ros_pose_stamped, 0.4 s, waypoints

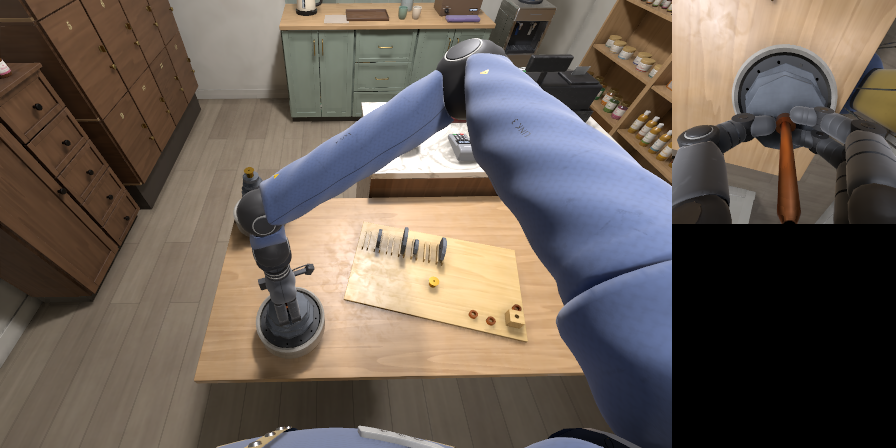R 503 133 942, -1 0 -100, -95 -30 1, 15, tips 0 -21 159, 15 16 160, -15 17 160. Base. Head 0 50. Camera 135 -2 1729, 64 0 -77, 0 -100 0
pose: {position: {x: 0.5030, y: 0.1328, z: 0.9418}, orientation: {x: 0.806, y: -0.592, z: -0.001, w: 0.003}}
gripper: {position: 0.0153}
thumb: {thumb_x: 0.0000, thumb_y: -0.0212, thumb_z: 0.1590}
index: {index_x: 0.0152, index_y: 0.0161, index_z: 0.1599}
middle: {middle_x: -0.0152, middle_y: 0.0171, middle_z: 0.1604}
base: {forward: 0.0000, left: 0.0000, turn_left: 0.000}
head: {pan: 0.001, tilt: 0.872}

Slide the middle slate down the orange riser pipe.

pose: {position: {x: 0.5028, y: 0.1326, z: 0.9991}, orientation: {x: 0.806, y: -0.591, z: -0.001, w: 0.003}}
gripper: {position: 0.0489}
thumb: {thumb_x: 0.0000, thumb_y: -0.0391, thumb_z: 0.1635}
index: {index_x: 0.0152, index_y: 0.0387, index_z: 0.1664}
middle: {middle_x: -0.0152, middle_y: 0.0386, middle_z: 0.1669}
base: {forward: 0.0003, left: -0.0004, turn_left: 0.000}
head: {pan: 0.006, tilt: 0.872}
